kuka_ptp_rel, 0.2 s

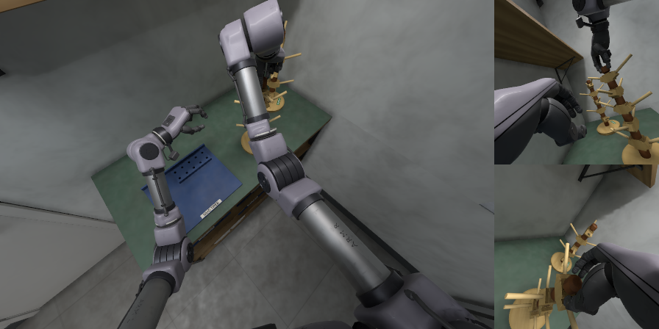R joints 67 -17 61 -31 -98 30, 704 -170 379, 1 0 -100, 87 -49 0, 43, tips 15 17 124, 23 76 126, 5 76 126, -11 40 66, -27 38 60. L joints 30 -4 99 52 -64 -27, 657 61 280, 38 -64 -66, -59 38 -71, 22, tips 15 -28 124, 22 -66 125, 5 -66 125, -11 -40 66, -27 -38 59. Torso joints 510. Base. Camera 221 -13 752, 43 -9 -90, -21 -98 0

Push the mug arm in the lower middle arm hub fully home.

R: GRIP(43.5)
L: PTP_REL {A1 0.15, A2 -0.52, A3 -3.47, A4 2.51, A5 2.20, A6 0.25}
L: GRIP(22.5)
